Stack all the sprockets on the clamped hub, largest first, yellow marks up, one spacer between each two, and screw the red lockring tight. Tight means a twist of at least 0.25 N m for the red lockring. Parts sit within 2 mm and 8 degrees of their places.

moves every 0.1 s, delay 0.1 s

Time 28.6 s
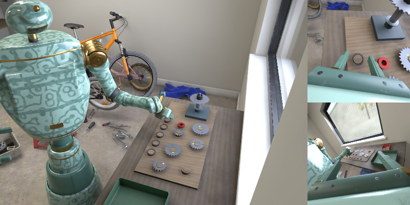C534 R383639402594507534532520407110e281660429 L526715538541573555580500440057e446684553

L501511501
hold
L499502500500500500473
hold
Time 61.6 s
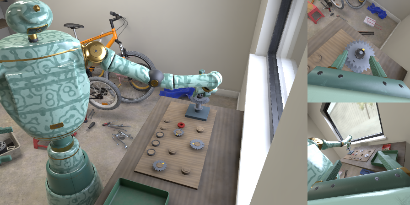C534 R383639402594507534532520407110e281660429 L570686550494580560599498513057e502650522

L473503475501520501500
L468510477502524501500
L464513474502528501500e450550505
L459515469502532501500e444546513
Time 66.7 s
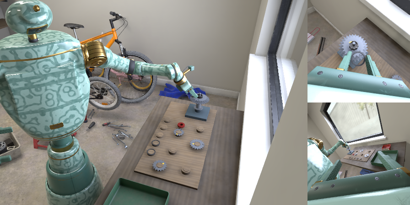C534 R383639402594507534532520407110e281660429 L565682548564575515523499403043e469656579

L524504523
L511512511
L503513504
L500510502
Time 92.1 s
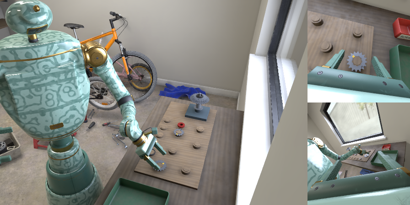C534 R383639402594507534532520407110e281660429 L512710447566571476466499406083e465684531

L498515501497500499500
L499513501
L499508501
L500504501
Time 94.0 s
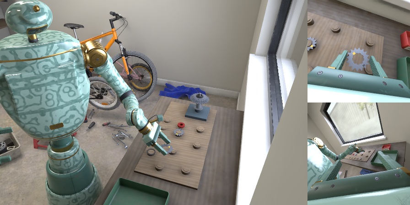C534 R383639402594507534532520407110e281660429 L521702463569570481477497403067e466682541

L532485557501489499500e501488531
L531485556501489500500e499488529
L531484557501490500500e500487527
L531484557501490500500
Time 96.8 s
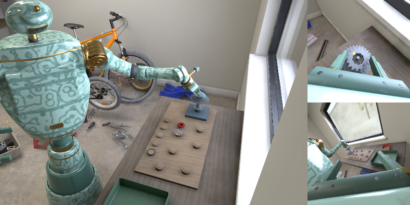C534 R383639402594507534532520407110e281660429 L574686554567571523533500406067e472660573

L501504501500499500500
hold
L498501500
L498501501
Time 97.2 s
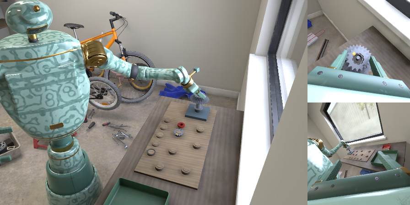C534 R383639402594507534532520407110e281660429 L574687555567571524534500406067e473660573

L500501502
hold
L498501501
hold
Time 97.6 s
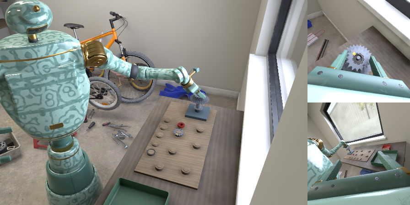C534 R383639402594507534532520407110e281660429 L574687555567570524534500406067e472660573

L500501501
L500502501
L500503500
L500503500
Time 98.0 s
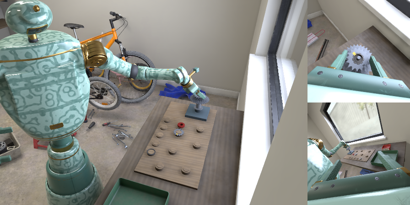C534 R383639402594507534532520407110e281660429 L574688555567571524534500406067e472660573

hold
hold
hold
hold
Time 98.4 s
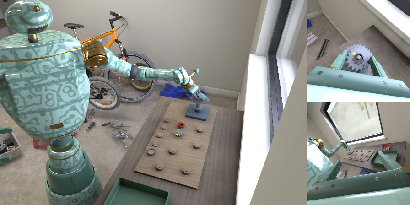C534 R383639402594507534532520407110e281660429 L574689555567571524534500406067e472660573

L499500500500500500510
hold
hold
L500499500
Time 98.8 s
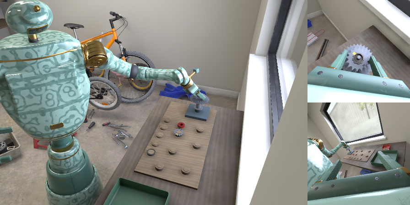C534 R383639402594507534532520407110e281660429 L574689555567571524534500406067e472660573

hold
hold
L497497499
L492492497e496504499
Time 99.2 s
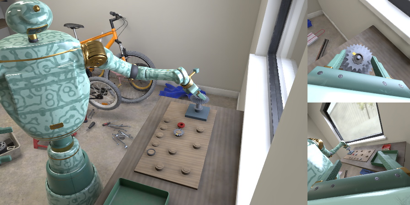C534 R383639402594507534532520407110e281660429 L574689555567571524534500406077e472660573

L483487490500500500480e492507499
L472483480500501500500e488509499
L465489468500502501500e486513496
L462502457500503501500
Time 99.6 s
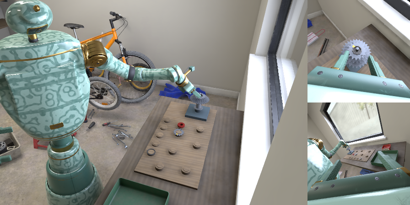C534 R383639402594507534532520407110e281660429 L562683547567571523533500405057e467664572

L461512449500504501500
L460514447500504501500
L460514447500504501500
L460515446500504501500e489522475
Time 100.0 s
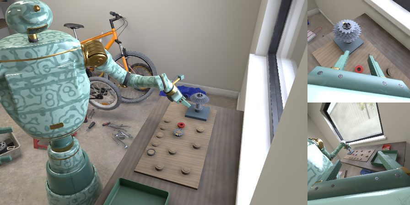C534 R383639402594507534532520407110e281660429 L547687529567571520528500404057e463670569

L460516446500504501500e488523471
L459516445500505501500e487522469
L460515446500505501500
L460514447499504501500
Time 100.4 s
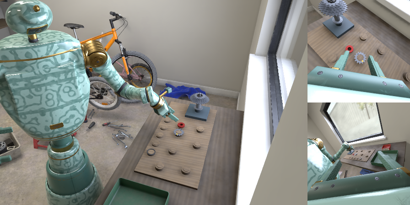C534 R383639402594507534532520407110e281660429 L530694507568572516522501402057e458679557

L460514447499504501500
L460515447500505501500
L461518449500505501500
L463521452499504501500
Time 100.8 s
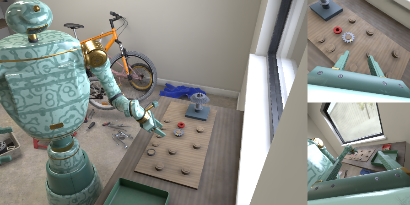C534 R383639402594507534532520407110e281660429 L513700485568572512516500401057e451687543

L471522463499503501500
L483521478
L493517491500501500500
L498511498500501500500
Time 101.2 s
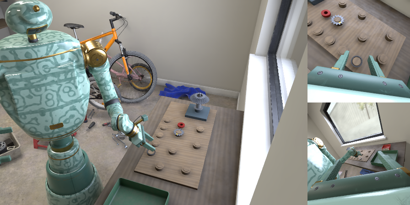C534 R383639402594507534532520407110e281660429 L502709471568573509513500401057e446689534

hold
L500502501
hold
hold
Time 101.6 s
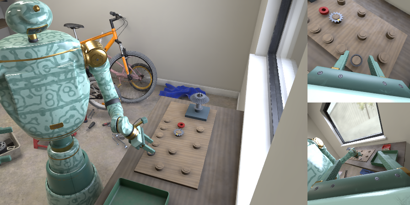C534 R383639402594507534532520407110e281660429 L502711471568573509512500401057e447689535

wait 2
L500503500
L500507501
L500513501499500501500
L499517502
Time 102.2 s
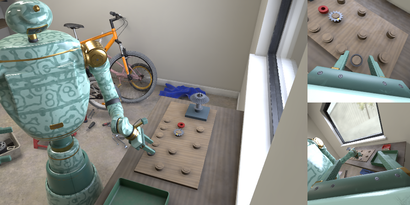C534 R383639402594507534532520407110e281660429 L502713471568573509513500401057e447689536

L499515501499500501500
L500510501
L500505500
L500501500500500500473
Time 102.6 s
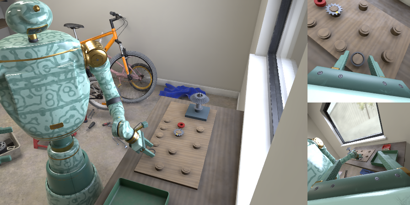C534 R383639402594507534532520407110e281660429 L502718471567574508513499401057e448688537

hold
hold
hold
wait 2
L500498500
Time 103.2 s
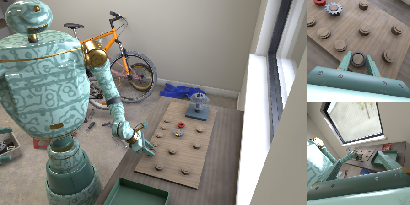C534 R383639402594507534532520407110e281660429 L502719471567574508513499401043e448688537

L500493500
L501485501
L507476508
L515469517500499500500
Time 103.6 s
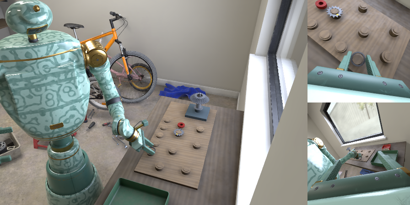C534 R383639402594507534532520407110e281660429 L503713473567574508512499401043e447688537

L526472531500498500500
L535478543
L540481548500498500500e521485536
L540481549500497500500
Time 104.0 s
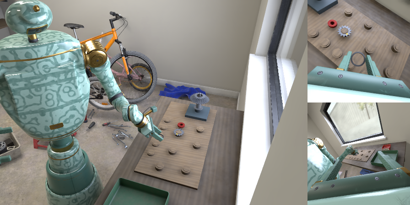C534 R383639402594507534532520407110e281660429 L514704486567574509514499401043e451686544

L540481549
L540481549501498499500
L540481549501498499500
L539482549500497500500
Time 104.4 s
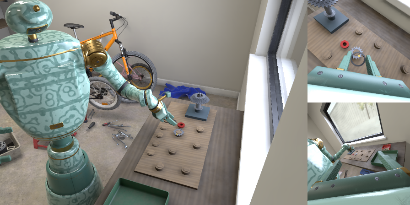C534 R383639402594507534532520407110e281660429 L532696506567574511517500401043e459678558

L539482548
L539481548500498499500e510479521
L539481548500498499500e509481517
L539481549500498499500e510482514
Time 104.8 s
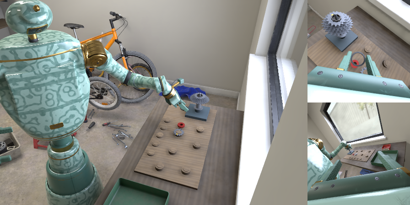C534 R383639402594507534532520407110e281660429 L549688526566574513520499402043e465668570

L539482549501498500500
L539484548501498500500
L536489544500498499500
L529495537500498499500
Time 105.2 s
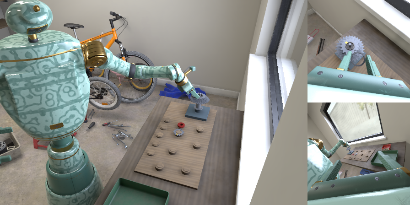C534 R383639402594507534532520407110e281660429 L567681546566574515522500402043e470660575

L518504524
L508512512
L502513504
L500510501
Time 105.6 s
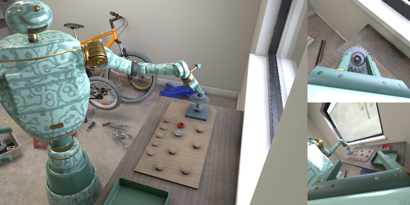C534 R383639402594507534532520407110e281660429 L574683555566573516523500403043e473657576

L499506500
L499504500
hold
hold
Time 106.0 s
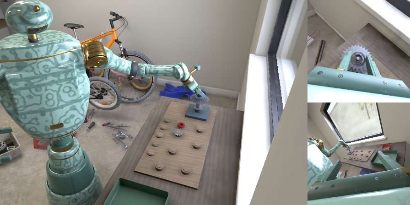C534 R383639402594507534532520407110e281660429 L574685555566573516523500403043e472658576

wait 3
L500501501501500501500
L500503501501500502500
L500504501501500502500
L500504500
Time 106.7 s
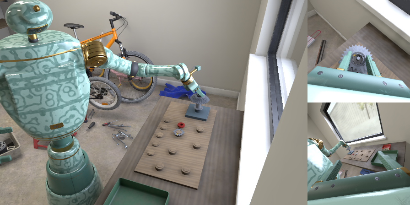C534 R383639402594507534532520407110e281660429 L574686555565574517523501403043e473657576

L500503500
hold
hold
hold
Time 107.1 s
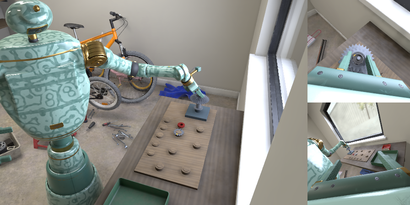C534 R383639402594507534532520407110e281660429 L574687555565574517523502403043e473657575

L500500500500500501510
L500500500500500501509
L500500500500500500500
hold
L497497499
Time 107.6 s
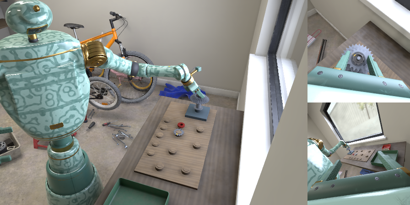C534 R383639402594507534532520407110e281660429 L574687555564575517523502403052e473657575

L493492498
L484487491500498501524e495505499
L473486480499495504500
L468495467497488509500
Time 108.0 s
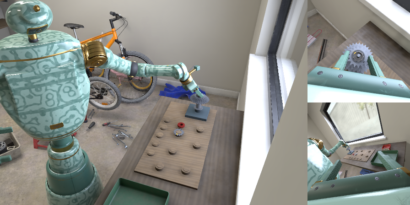C534 R383639402594507534532520407110e281660429 L570685553564575518524502403071e472658576

L468511456494479515500
L470521450491474519500
L471524449489472519500
L471524449486472518500e523501470
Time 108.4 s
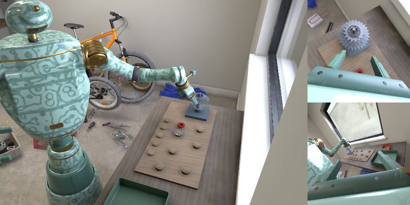C534 R383639402594507534532520407110e281660429 L556688537542587524549501413076e478662565

L470525449484472516500e523485489
L471527453483472514500e516488495
L472530456482472513500e503504489
L479530465485478510500e494516485
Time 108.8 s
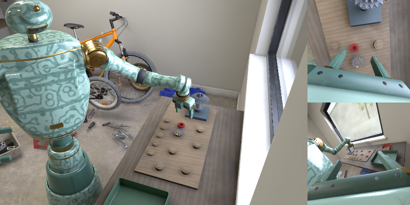C534 R383639402594507534532520407110e281660429 L544699516512598514579499439076e486660558

L487526478491487506500
L493519491495494502500
L497510497
L499504500499500500500
